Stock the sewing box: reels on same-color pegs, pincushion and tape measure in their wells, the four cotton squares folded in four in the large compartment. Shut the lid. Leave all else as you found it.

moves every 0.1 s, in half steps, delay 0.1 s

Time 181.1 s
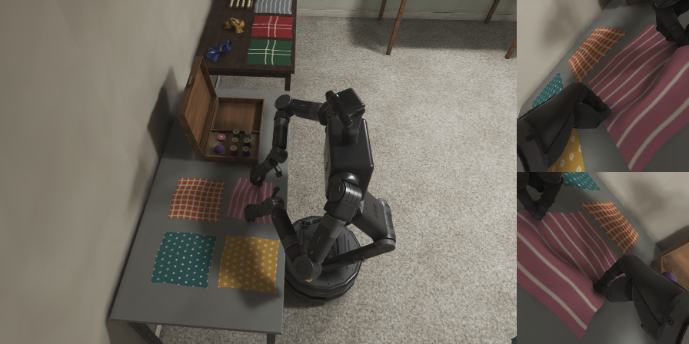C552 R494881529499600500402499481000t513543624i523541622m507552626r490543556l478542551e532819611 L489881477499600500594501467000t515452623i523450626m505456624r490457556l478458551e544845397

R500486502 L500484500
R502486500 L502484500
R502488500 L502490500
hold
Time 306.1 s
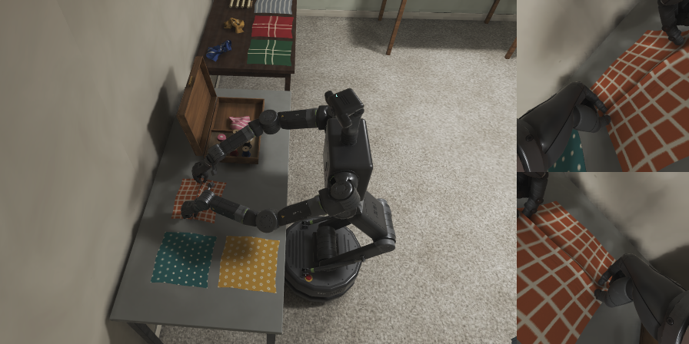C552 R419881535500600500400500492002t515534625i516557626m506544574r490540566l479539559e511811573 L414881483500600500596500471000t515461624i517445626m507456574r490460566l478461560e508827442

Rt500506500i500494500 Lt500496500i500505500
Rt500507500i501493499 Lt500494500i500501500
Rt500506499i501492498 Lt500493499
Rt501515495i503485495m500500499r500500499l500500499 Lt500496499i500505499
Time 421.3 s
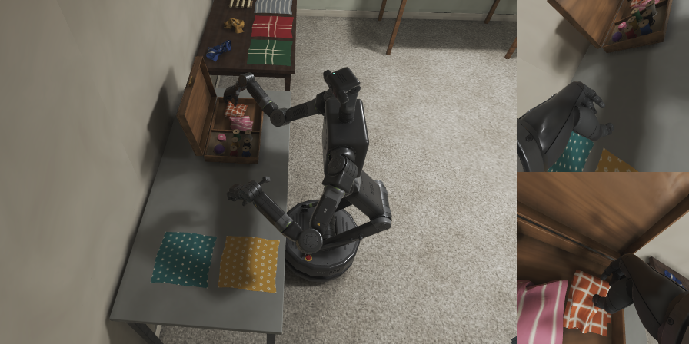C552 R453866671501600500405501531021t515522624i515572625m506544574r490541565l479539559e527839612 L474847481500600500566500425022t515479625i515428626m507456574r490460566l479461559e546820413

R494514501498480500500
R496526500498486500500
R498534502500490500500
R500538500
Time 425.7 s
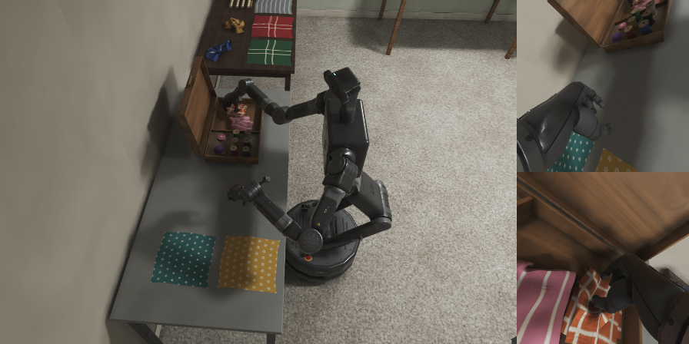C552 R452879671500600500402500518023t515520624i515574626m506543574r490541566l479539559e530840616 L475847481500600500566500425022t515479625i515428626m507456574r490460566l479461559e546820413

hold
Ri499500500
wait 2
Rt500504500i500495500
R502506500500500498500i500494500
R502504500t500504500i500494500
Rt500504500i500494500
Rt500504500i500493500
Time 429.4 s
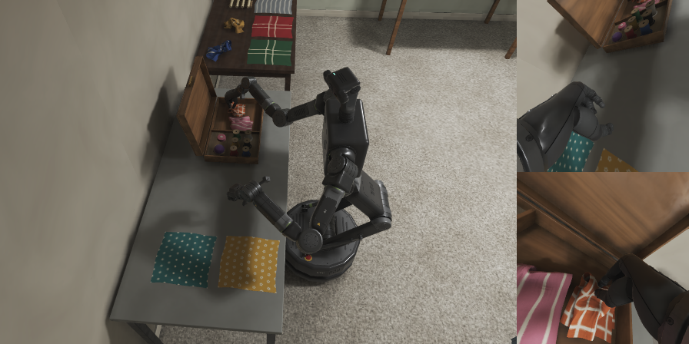C552 R453871671491600502402491517000t515534624i517550625m506545563r490543556l478542551e531843613 L474847481500600500566500425022t515479625i515428626m507456574r490460566l479461559e546820413

R510474501501500512500
R510474501501500512500
R512476501501500514500
R514476503501500514500
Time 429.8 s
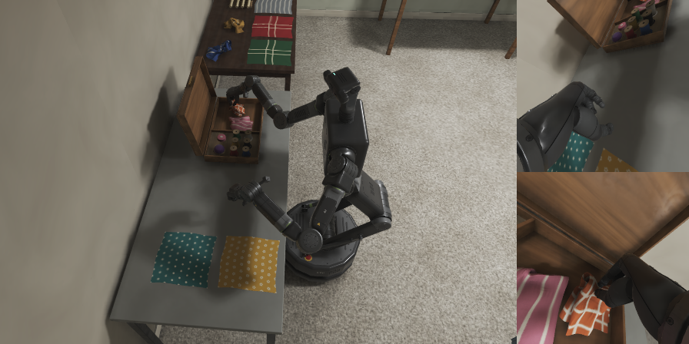C552 R454866672482598503403482517000t515534624i517550625m506545563r489543556l478542551e532845611 L474847481500600500566500425022t515479625i515428626m507456574r490460566l479461559e546820413

R514476503503500514500
R512474503503500514500e516518500
R512476501501500514500e520520504
R514478501501500512500e521518506
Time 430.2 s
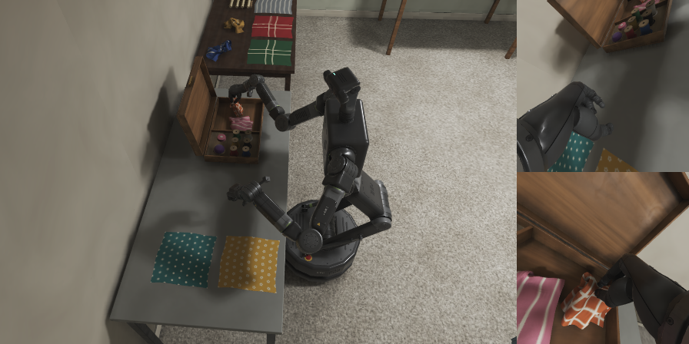C552 R457862672473596505405472517000t515534624i517550625m506545563r489543556l478542551e535849610 L474847481500600500566500425022t515479625i515428626m507456574r490460566l479461559e546820413

R512474501501500514500e518516504
R512474503503500514500e518516504
R512476503503500514500e518516504
R512480501501500512500e519514506
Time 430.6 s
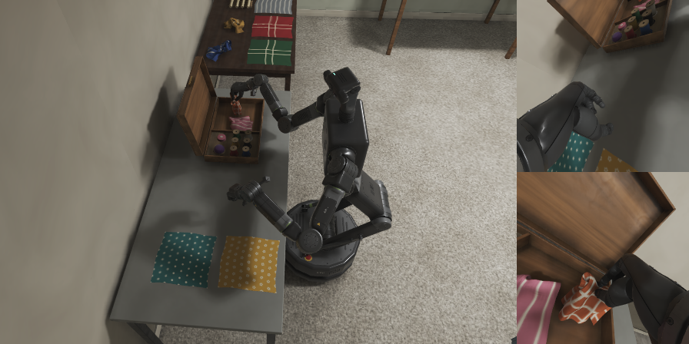C552 R459856672463593507409462516000t515535624i517550625m506545563r489543556l478542551e539852611 L474847481500600500566500425022t515479625i515428626m507456574r490460566l479461559e546820413

R510482501501500510500e519514508
R508486501501500508500e517510510
R504490500e515508511
hold
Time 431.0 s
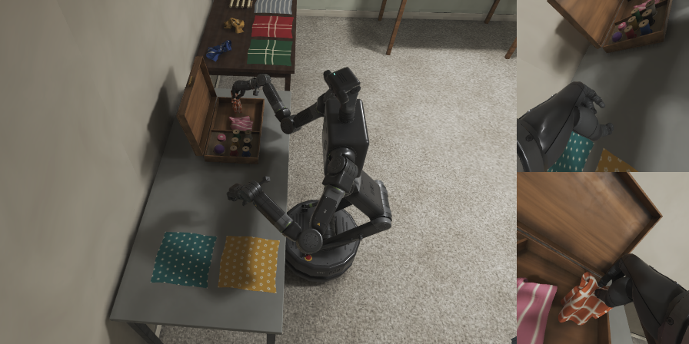C552 R459854672459591507411458516000t515535624i517550625m506545563r489543556l478542551e543855613 L474847481500600500566500425022t515479625i515428626m507456574r490460566l479461559e546820413

hold
hold
hold
hold
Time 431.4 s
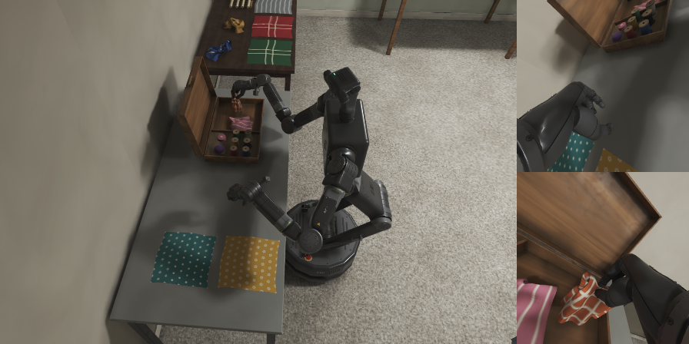C552 R459854672459591507411458516000t515535624i517550625m506545563r489543556l478542551e543855613 L474847481500600500566500425022t515479625i515428626m507456574r490460566l479461559e546820413

hold
R502498500500500502500
hold
hold
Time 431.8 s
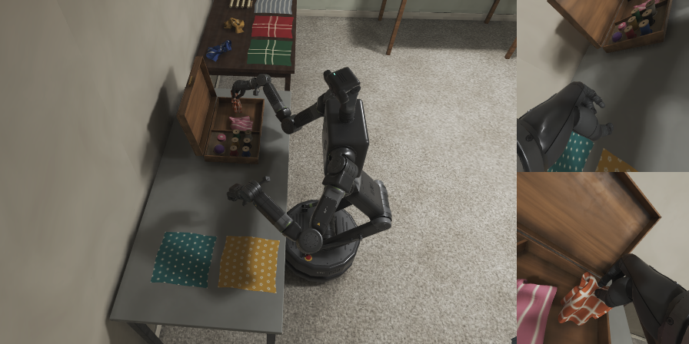C552 R459854672458591507411458516000t515535624i517550625m506545563r489543556l478542551e543855613 L474847481500600500566500425022t515479625i515428626m507456574r490460566l479461559e546820413

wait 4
R506496501
R510492499500500498500e511504513
R518488498500500496500e518506520
R524484498499500494500e516506521
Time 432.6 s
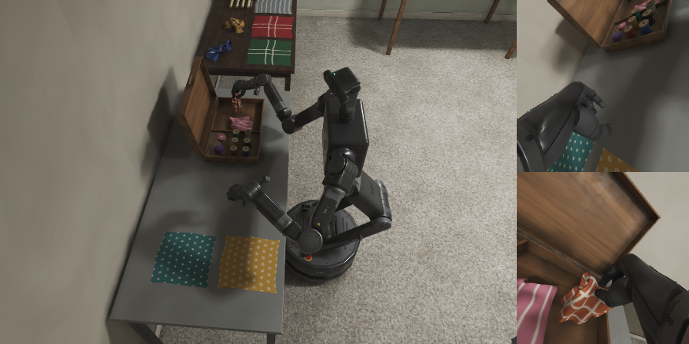C552 R461853672460591507410459516000t515535624i517550625m506545563r489543556l478542551e545856615 L474847481500600500566500425022t515479625i515428626m507456574r490460566l479461559e546820413

R528478497497500494500e509502515
R530476495497500492500
R532476495497500492500
R534476497499500492500
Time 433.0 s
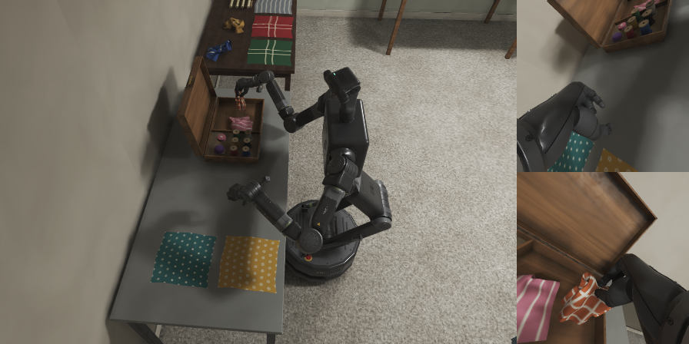C552 R467849671464593506408464517000t515535624i517550625m506545563r489543556l478542551e546856618 L474847481500600500566500425022t515479625i515428626m507456574r490460566l479461559e546820413

R534478497499498492500
R536480497499498492500
R536484497497500492500
R538486496497500494500
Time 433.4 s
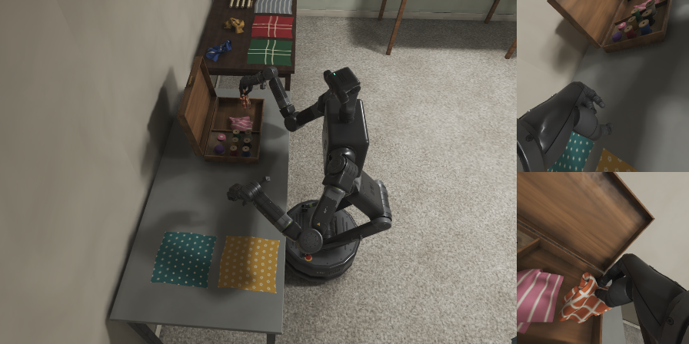C552 R474845670470595505406469516000t515535624i517550625m506545563r489543556l478542551e548856620 L474847481500600500566500425022t515479625i515428626m507456574r490460566l479461559e546820413

R540492496497500494500
R540496496499500492500
R540496498499500492500
R540496498499500492500
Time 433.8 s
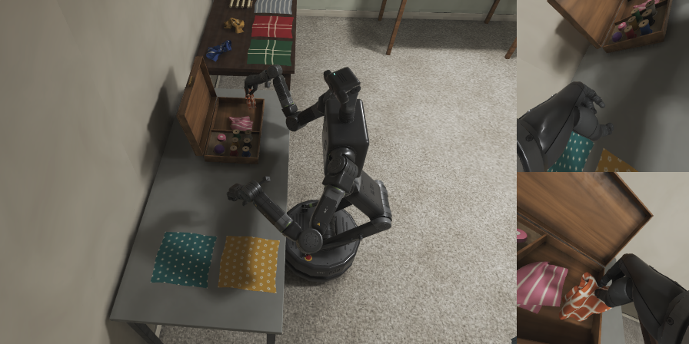C552 R482844669474596505405474517000t515535624i517550625m506545563r489543556l478542551e550857621 L475847481500600500566500425022t515479625i515428626m507456574r490460566l479461559e546820413

R540496498497500494500e508504503
R540498498497500494500e506504501
R540496496499500492500
R540496496499500492500
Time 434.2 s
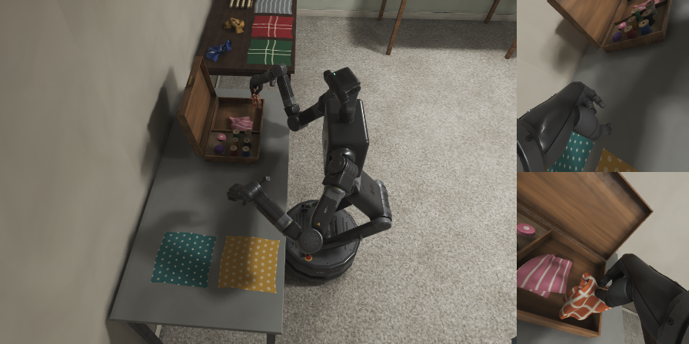C552 R491844669479598504404478517000t515535624i517550625m506545563r489543556l478542551e552858622 L475847481500600500566500425022t515479625i515428626m507456574r490460566l479461559e546820413

R540496498499500492500
R540498496497500492500
R540498496497500492500
R540496496499500494500e524504516
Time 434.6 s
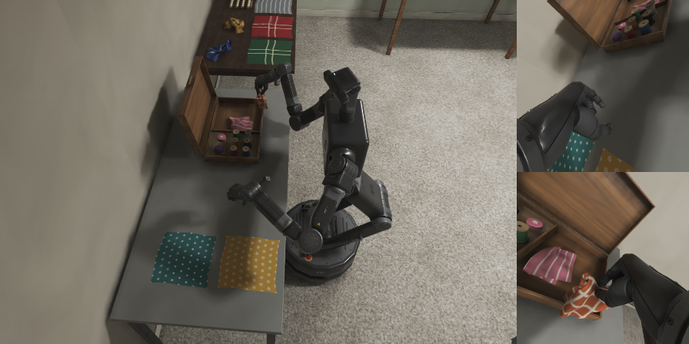C552 R499844668484599502403484517000t515535624i517550625m506545563r489543556l478542551e555859624 L475847481500600500566500425022t515479625i515428626m507456574r490460566l479461559e546820413

R540496498499500494500e539506526
R540498498499498492500e547506532
R540506498497498492500e549506529
R538512496497500494500e552508523
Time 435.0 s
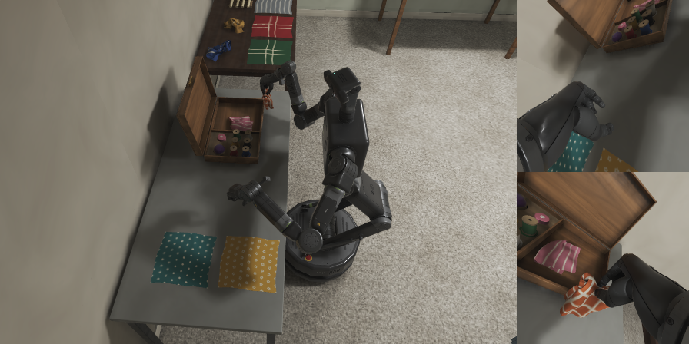C552 R508844667489599502402489517000t515535624i517550625m506545563r489543556l478542551e564860629 L475847481500600500566500425022t515479625i515428626m507456574r490460566l479461559e546820413

R534520497497500494500e558512517
R530524497499500494500e560510514
R520530500499500494500e555508513
R510532499499500492500e551504513
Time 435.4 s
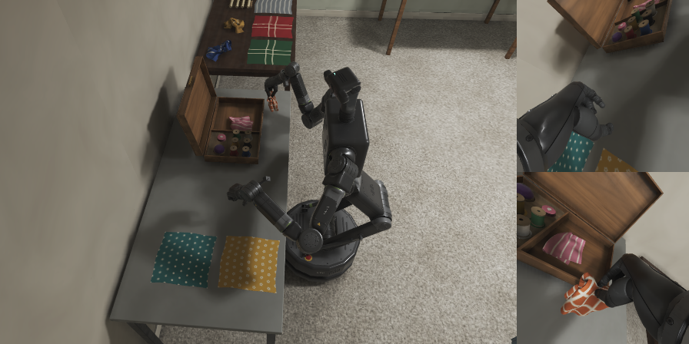C552 R513849667493600501402492517000t515535624i517550625m506545563r489543556l478542551e576862632 L475847481500600500566500425022t515479625i515428626m507456574r490460566l479461559e546820413

R500534500497500490500e546498518
R492532501497500490500e538492522
R482528502499500490500e525488526
R472520503499500492500e502486522
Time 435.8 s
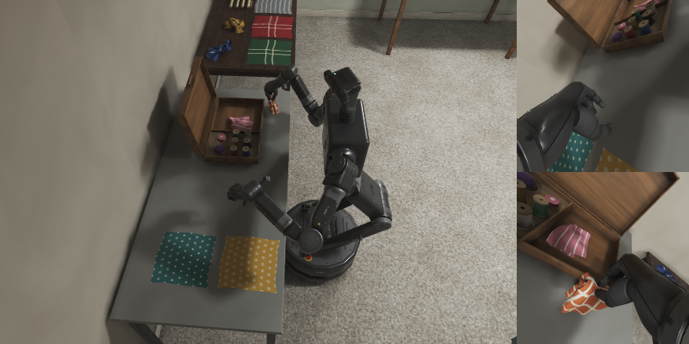C552 R511856667500600500401500517000t515535624i517550625m506545563r489543556l478542551e584861637 L475847481499600500566500425022t515479625i515428626m507456574r490460566l479461559e546820413

R464512503499500492500
R460508502497500492500
R460508502499500492500
R460510502499500494500
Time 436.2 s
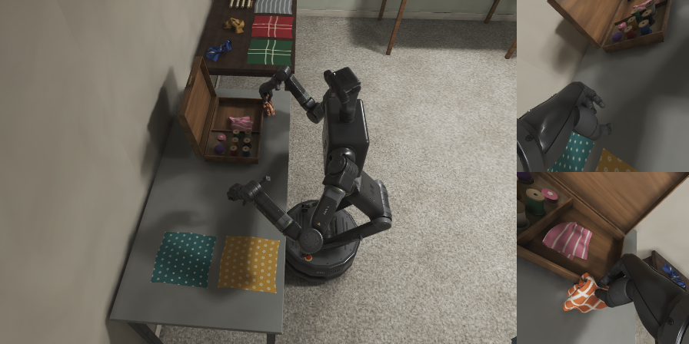C552 R504859668506600499402507517000t515535624i517550625m506545563r489543556l478542551e579858640 L475847481499600500566500425022t515479625i515428626m507456574r490460566l479461559e546820413

R462512502499498494500
R464512501499498494500
R464514503499498494500
R462514502499498494500
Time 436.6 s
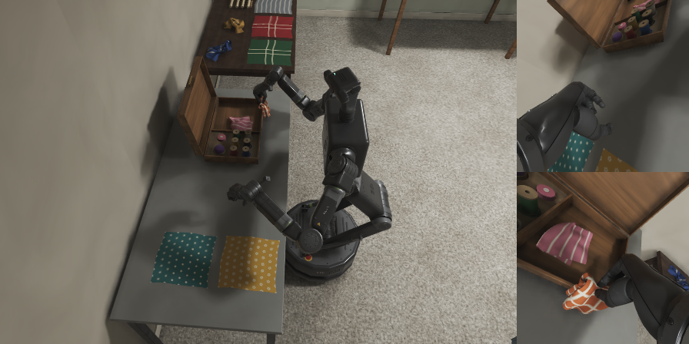C552 R497862668510599498402511516000t515535624i517550625m506545563r489543556l478542551e573855641 L475847481499600500566500425022t515479625i515428626m507456574r490460566l479461559e546820413

R464516501499498494500
R464516501499498494500
R470514501499498494500
R474512502500498496500
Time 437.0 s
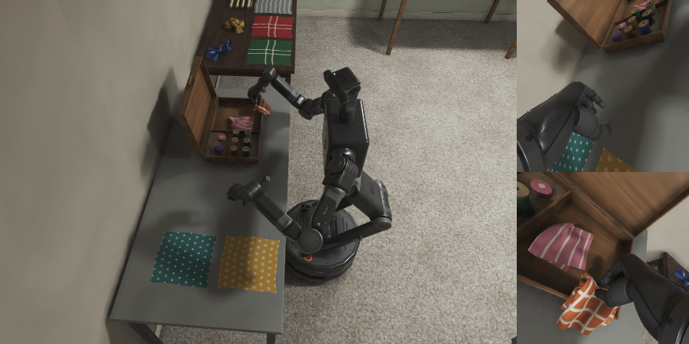C552 R489865669516599497402516514000t515535624i517550625m506545563r489543556l478542551e567852642 L475847481500600500566500425022t515479625i515428626m507456574r490460566l479461559e546820413

R482508502
R490504501
R496500498500500500500
hold
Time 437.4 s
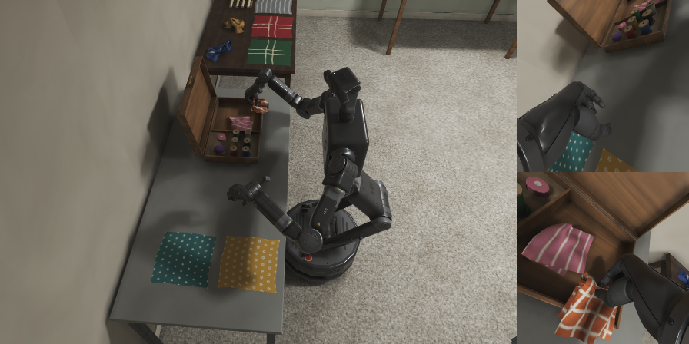C552 R487867669516599497402516514000t515535624i517550625m506545563r489543556l478542551e565851642 L475847481500600500566500425022t515479625i515428626m507456574r490460566l479461559e546820413

hold
R502498500
hold
R500500500
R496502500
R490504501
R484508500
